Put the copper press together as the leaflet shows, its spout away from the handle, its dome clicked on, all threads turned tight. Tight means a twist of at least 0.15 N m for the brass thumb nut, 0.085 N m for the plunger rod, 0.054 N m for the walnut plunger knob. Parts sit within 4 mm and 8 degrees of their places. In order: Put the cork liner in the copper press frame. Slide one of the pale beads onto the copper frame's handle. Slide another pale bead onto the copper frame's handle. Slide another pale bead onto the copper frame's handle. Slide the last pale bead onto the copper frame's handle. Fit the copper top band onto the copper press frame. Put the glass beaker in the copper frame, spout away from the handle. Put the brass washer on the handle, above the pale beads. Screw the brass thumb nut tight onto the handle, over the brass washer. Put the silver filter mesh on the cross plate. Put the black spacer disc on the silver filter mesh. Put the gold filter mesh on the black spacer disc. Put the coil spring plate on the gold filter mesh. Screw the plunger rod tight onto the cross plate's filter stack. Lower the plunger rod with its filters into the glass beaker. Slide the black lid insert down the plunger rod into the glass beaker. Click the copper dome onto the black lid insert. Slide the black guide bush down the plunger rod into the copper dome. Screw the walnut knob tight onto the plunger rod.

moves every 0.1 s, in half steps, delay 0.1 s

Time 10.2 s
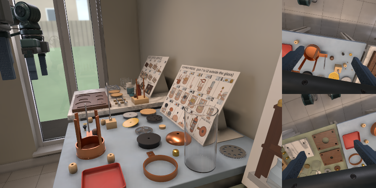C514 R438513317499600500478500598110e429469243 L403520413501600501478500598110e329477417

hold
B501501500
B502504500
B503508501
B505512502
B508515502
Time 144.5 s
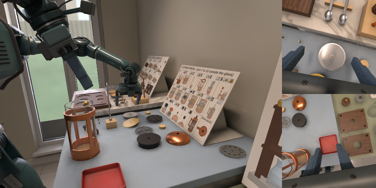C514 R467521347538591513531501405035e426479266 L475577488475588541590505544108e424499480

R510494475 L504520504510484496500
R502498493499500499500
hold
hold
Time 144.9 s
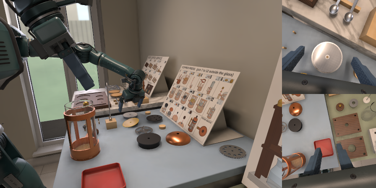C514 R469520342541590513530500405035e423482264 L476581489472586543584500554108e425502477

L499512501
L498524504
L498532504
L500530503
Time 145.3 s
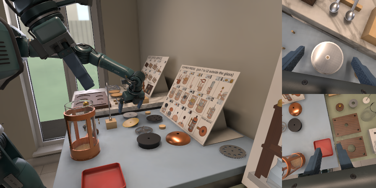C514 R469520342541591513530500405035e423482264 L476585489472586543585500553108e425505476

L499528501
L500520500500500500474
L500512500
hold
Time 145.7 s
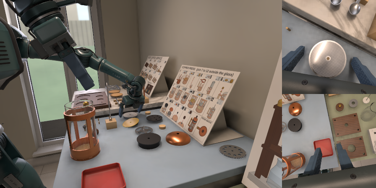C514 R469520342541591513530500405035e423482264 L475590490472586543584501553102e425508473

L500500500
hold
hold
L500496500
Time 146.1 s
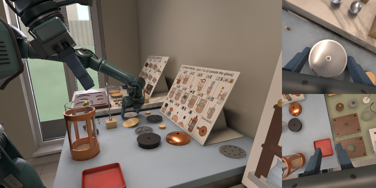C514 R469520342541591513530500405035e423482264 L475590490472586543585501553085e425508473

L500476500499504499497
L502454496497512500497
R500500500 L505438476494526500497
L509436448492540497500
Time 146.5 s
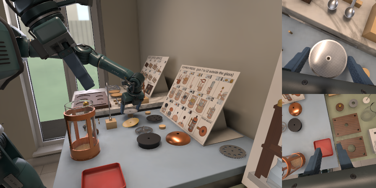C514 R469520342541591513530500405035e423482264 L476581487477587544590501544085e424500479

L510454420492548497500
L513478401494548500500e512470484
Re499496501 L514494392497548500500e517482465
L513498390499550499500e521486461
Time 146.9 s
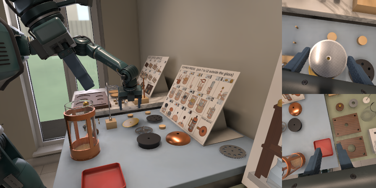C514 R469520341540591513530500405035e423482264 L479575467495589545600501509085e425492478

L513502390500550497500
L513508393503548497500
L516520396504548499500
L512532407507546499500
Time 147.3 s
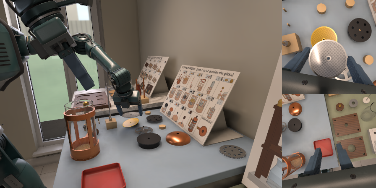C514 R469520342541591513530500405035e423482264 L482577444514588546596499472085e430492467

L508538435507536499500
L506538468504524499500
L503524489501514499500
hold
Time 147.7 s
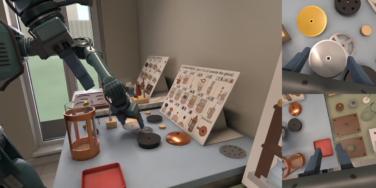C514 R469520342541591513530500405035e423482264 L484584435524586545589500453085e432497460

L500500500500500500500
hold
hold
L521502511
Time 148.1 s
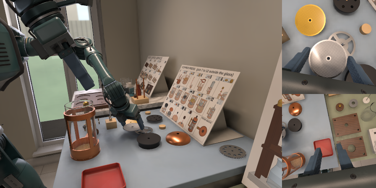C514 R469520342541591513530500405035e423482264 L484584435524586545588500453085e432497459

L540504520
L547504522
L543502517
L535502514
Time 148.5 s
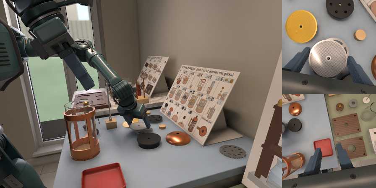C514 R469520342541591513530500405035e423482264 L493585439523586545589501454085e432500457

L522502509
L511508506
L504512502
L500520500
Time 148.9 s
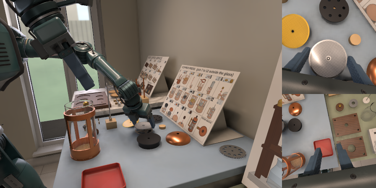C514 R469520342541591513530500405035e423482264 L496586440523586545589500454085e432502456

L499524499
L500516500
hold
L500500500
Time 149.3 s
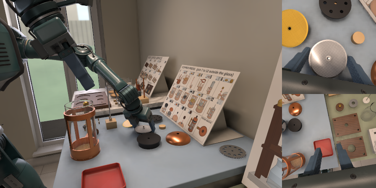C514 R469520342541591513530500405035e423482264 L496590440524586545589500454085e432505455

hold
L500500500500500500513
hold
hold
hold
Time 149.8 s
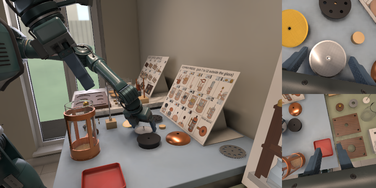C514 R469520342541591513530500405035e423482264 L496590440524586545589500453098e432505455

L500496500
L500480500
L503462503500506500508
L511454517497526503500
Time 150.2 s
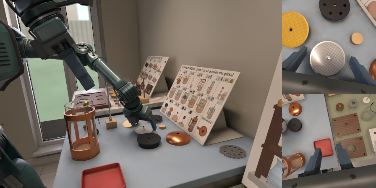C514 R469520341541591513530500405035e423482264 L496584441525586544586500450106e432501457

L520456533493548507500
L529472552493560507500e481460574
L534488564494564505500
L537498569496564501500
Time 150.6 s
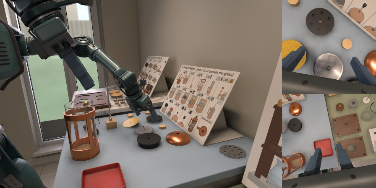C514 R469520341541590513530500405035e423481264 L503579453537589526556500417106e428493472

L538500571497564497500
L537502569502564493500
L535506565503560492500
L525510548503546492500
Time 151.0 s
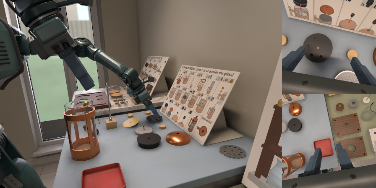C514 R469520342541591513530500405035e423481264 L510580466548587508519499402106e422496484

L517512530503530492500
L507508513502516496500
hold
L500500500
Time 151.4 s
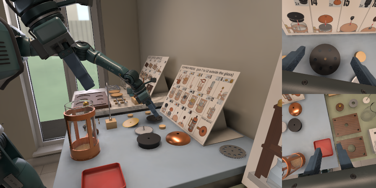C514 R469520342541591513530500405035e423481264 L512581470552585502504500400106e420499487

hold
L500502500
L497512503
L494522505
L497530506
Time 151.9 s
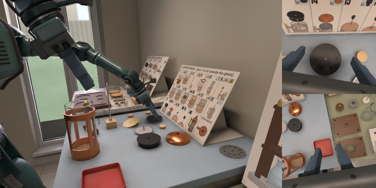C514 R469520342541591513530500405035e423481264 L511584471552586502504500400106e419500486

L500530503
L500528500
L500520500
L500512500
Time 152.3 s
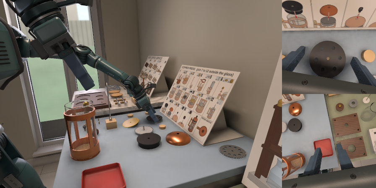C514 R469520342541591513530500405035e423481264 L511590471552586502504500400106e420504485

hold
L500500500
L500500500500500500475
hold
hold
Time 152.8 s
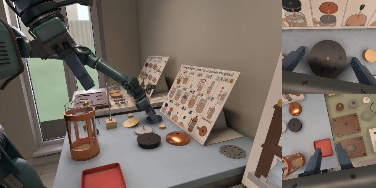C514 R469520342541591513530500405035e423481264 L511590471552586502504500400101e420505484

hold
hold
L500500500500500500496
L500496500
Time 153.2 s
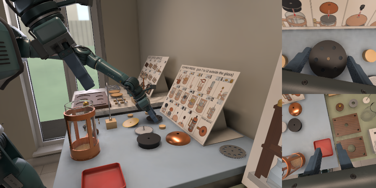C514 R469520342541591513530500405035e423481264 L511590471552586502504500400083e420505484

L500478500500498500500
L499456499499492501500
L489440485498480504500
L479436468500470506500e509434498
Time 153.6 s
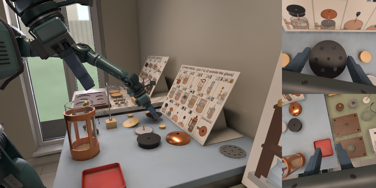C514 R469520342541591513530500405035e423481264 L510580469550586507515499401083e420499486

L466452445500464506500e516444485
L455476424500462506500
L451492414500462503500
L451496414501462501500
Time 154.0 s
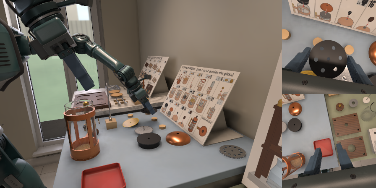C514 R469520342541591513530500405035e423482264 L500575452544588520541500409083e423490481

L451502414503462500500
L451510414501462499500
L452522419500462497500
L459532429502464496500
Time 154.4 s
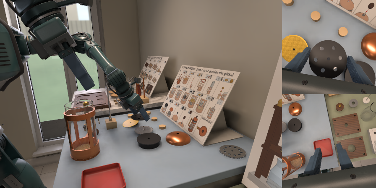C514 R469520342541591513530500405035e423482264 L490578434538587533565500424083e429491469

L474538454503474497500
L488536478503482497500
L495524494
hold
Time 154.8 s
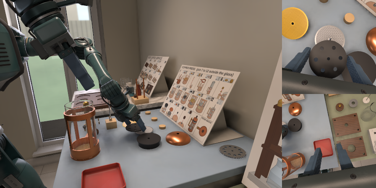C514 R469520342541591513530500405035e423482264 L487584430535585538574500432083e431498461

hold
hold
L516502518
L531502534e497498508
L535504541e497500508
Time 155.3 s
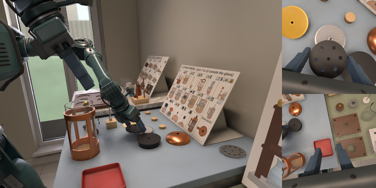C514 R469520341541591513530500405035e423481264 L489584432535585538573500432083e431498462

L534504537
L526504528
L518502519
L508506509
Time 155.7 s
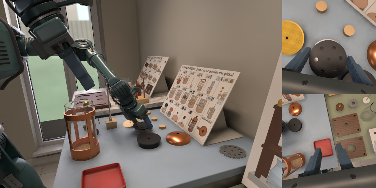C514 R469520342541591513530500405035e423481264 L496585439535586538573500432083e431499463

L501512501
L499518499
L500522500
L500514500
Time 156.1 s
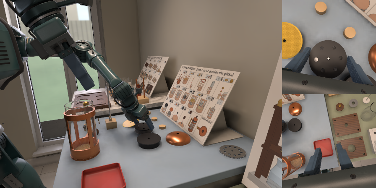C514 R469520342541591513530500405035e423481264 L496589440535586538573500432083e430501462

L500504500
hold
hold
L500500500500498500513
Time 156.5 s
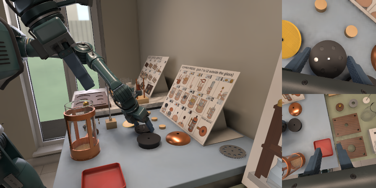C514 R469520342541591513530500405035e423481264 L496589440535586538573500432084e430502462

hold
hold
hold
L500490500499502501500
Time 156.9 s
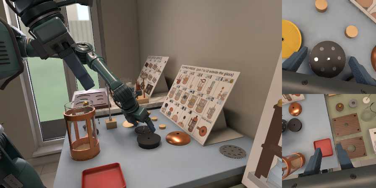C514 R469520342541591513530500405035e423481264 L496589440535585538574500433096e430502461

L500470500500506503500
L500460500500518511512
L497464497499538523500
L496474501497554530500
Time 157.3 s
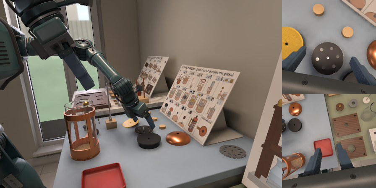C514 R469520341541591513530500405035e423481264 L496582440533589533562506422108e430497465

L490482509497562532500
L485490516496564528500
L484494518493564525500
L484496521493564522500
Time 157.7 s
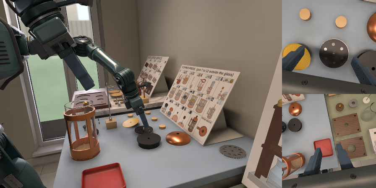C514 R469520342541591513530500405035e423481264 L493579443523596514512511401108e427494475

L484498521492566521500
L482500519489566518500
L484500521488566514500
L482502522488568511500
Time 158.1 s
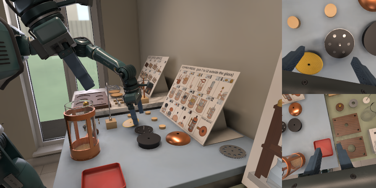C514 R469520342541591513530500405035e423481264 L489579448514599497462502408108e422495483

L482500522486568508500
L482500519483568505500
L484500521481568503500
L484502521482566501500
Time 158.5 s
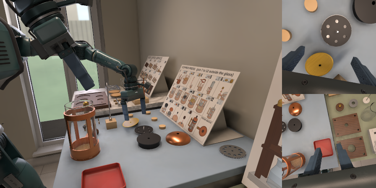C514 R469520342541591513530500405035e423481264 L486579451506598481426492433108e418500489

L484500521479566495500
L482500519478566493500
L482502519476566492500
L485504519475564488500
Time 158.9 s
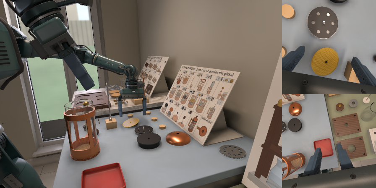C514 R469520342541591513530500405035e423481264 L482579456497593465403488478108e414505492

L485506519472560485500
L487508515477552486500
L491510508482538489500
L497506500488524492500
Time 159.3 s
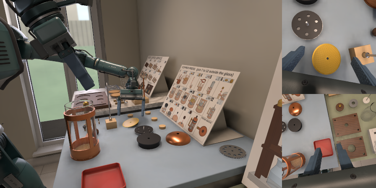C514 R469520342541591513530500405035e423481264 L479581459490587451402498517108e413511491

hold
L500500500
hold
hold
L498512504
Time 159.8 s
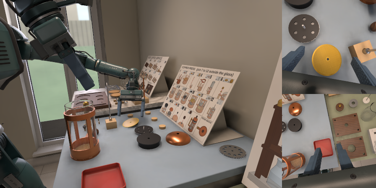C514 R469520342541591513530500405035e423481264 L479581459489586450402500522108e414512490

L497524506
L497530503
L499530501
L499526501
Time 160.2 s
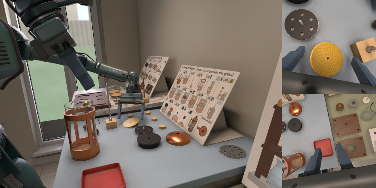C514 R469520342541591513530500405035e423481264 L478587460489586450402500522108e414515488

L500522500
hold
hold
hold
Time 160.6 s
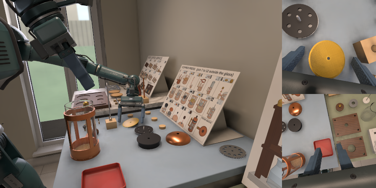C514 R469520342541591513530500405035e423481264 L478590460489586450402500522108e415516487

L499500501500500500475
hold
hold
hold
hold
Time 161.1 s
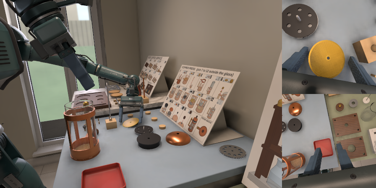C514 R469520342541591513530500405035e423481264 L478590460489586450402500522084e414516487

hold
L500490500501498499500
L503472500501494499500
L507462496503484500500
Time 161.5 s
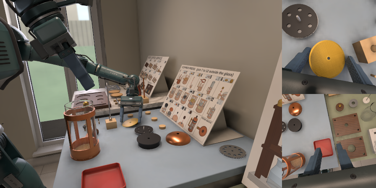C514 R469520342541591513530500405035e423481264 L478587460490586450402500520083e413514489

L516462488503472500500e492470527
L526470478501466501500e495476515
L537484472500464500500
L541498468499464499500
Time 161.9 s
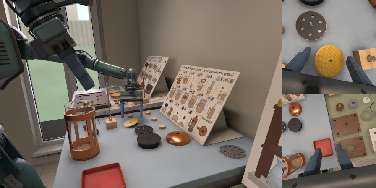C514 R469520342541591513530500405035e423481264 L484581456502587450400500496083e412510492

L541506465499464499500
L534512472497468500500
L520516484497476500500
L509514495499484499500
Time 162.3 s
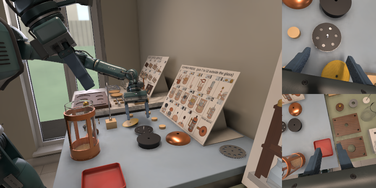C514 R469520341541591513530500405035e423481264 L491583450513586451404499473083e414512490

hold
hold
hold
L500494500506512497525
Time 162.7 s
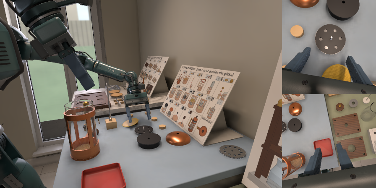C514 R469520342541591513530500405035e423481264 L491584450515586451405500470083e413512490

L497488503512528495500
L493482507517544492500
L487480509520554492500
L481480515521560494500
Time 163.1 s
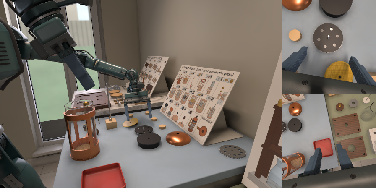C514 R469520342541591513530500405035e423481264 L490581451508590457400506494106e416509488

L477486519520562495500
L474492522516564496500
L471498524513564499500
L471502524511564500500
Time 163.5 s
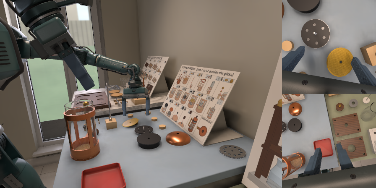C514 R469520342541591513530500405035e423481264 L485578455494595469409508541108e418505487

L471504521510566502500
L474510519507564505500
L478514517504560507500
L485514511504548507500
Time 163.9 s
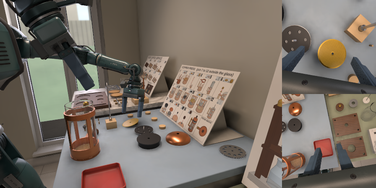C514 R469520342541591513530500405035e423481264 L479580460480596482439502579108e420506484

L493512504503532506500
L499508501500516503500
hold
hold
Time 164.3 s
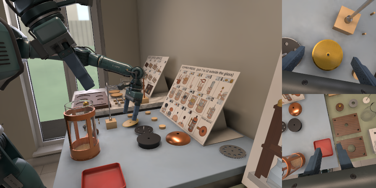C514 R469520341541591513530500405035e423481264 L477582461473596487457500590108e422507481

hold
hold
hold
L499502501500506500500
L499504501500514500500
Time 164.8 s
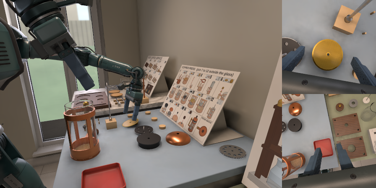C514 R469520342541591513530500405035e423481264 L477582461473596488458500591108e422507480

L497508500500518500500
L497510500500520500500
L499508501500520500500
L499508501500518500500
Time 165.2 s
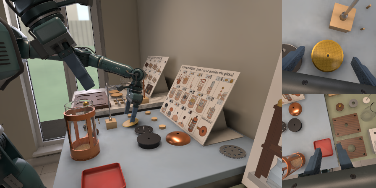C514 R469520342541591513530500405035e423481264 L477584461472596492473500596108e423507479

L499516501501516501500
L499522501501512501500
L500528500500506500500
L500528500500502500475
